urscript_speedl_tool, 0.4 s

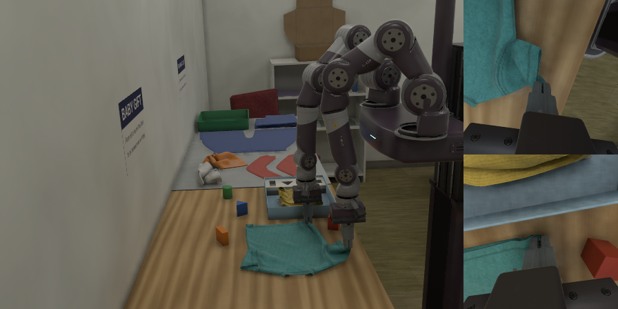R 230 712 1511, 4 100 2, 100 -4 -1, 3. L 310 678 1265, 3 100 -1, 100 -3 -1, 1. Base. Camera 734, -2 29 96, 100 5 0

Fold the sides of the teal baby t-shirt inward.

speedl(in_tool([-0.002, -0.022, -0.028, -0.15, 0.04, -0.02]), a=5) # right
rq_move(238) # right
speedl(in_tool([-0.005, -0.058, -0.047, -0.07, -0.01, -0.02]), a=5) # left
rq_move(255) # left
set_base([0.000, 0.000, 0.000])
